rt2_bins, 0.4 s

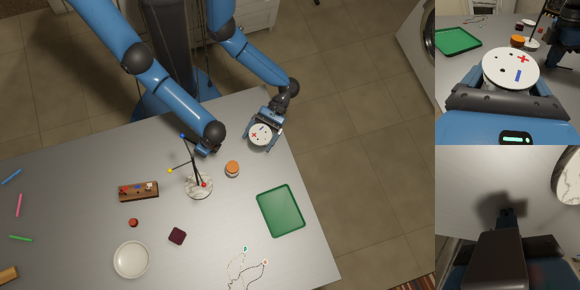R 408 131 15, -12 -18 -98, 84 -54 0, 5. L 409 321 53, 79 -54 -28, -56 -83 1, 84. Base. Camera 846 169 1339, -32 1 -95, 4 100 0

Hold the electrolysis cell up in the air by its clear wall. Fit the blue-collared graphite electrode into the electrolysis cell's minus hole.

0 134 129 144 149 129 131 254 127 121 149 128 128 121 55 128 128 128
